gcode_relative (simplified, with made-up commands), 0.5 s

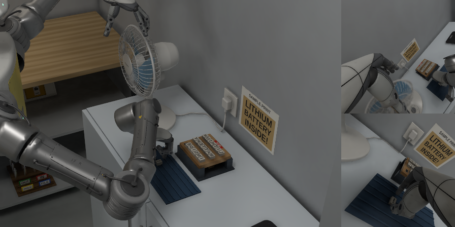R 550 13 842, 0 0 -100, 95 31 0, 14, tips 15 29 134, 17 72 135, 7 47 80, -11 44 71. L 465 144 1248, 0 0 -100, -100 0 0, 104, tips 9 10 133, 25 -112 135, 6 -113 135, -11 -113 131. Base. Camera 355 -1420 1990, 13 82 -56, 99 -16 1

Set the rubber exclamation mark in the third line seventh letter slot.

T1 G91 G1 X-1.0 Y0.6 Z-15.3 A0.0 B0.0 C0.0 S14.0
